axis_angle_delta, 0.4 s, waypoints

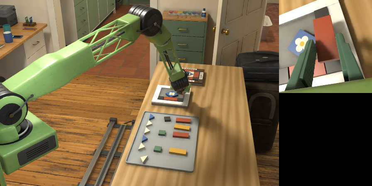R 1136 25 899, 65 39 -65, 47 -88 -6, 33. Base. Camera -309 -1047 1886, 62 61 -49, 70 -71 -1

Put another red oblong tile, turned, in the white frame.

position: 1.3 1.1 -2.4; rotation: -0.04 -0.91 0.42 6.8; gripper: 2.9
base: 0.0 0.0 0.0
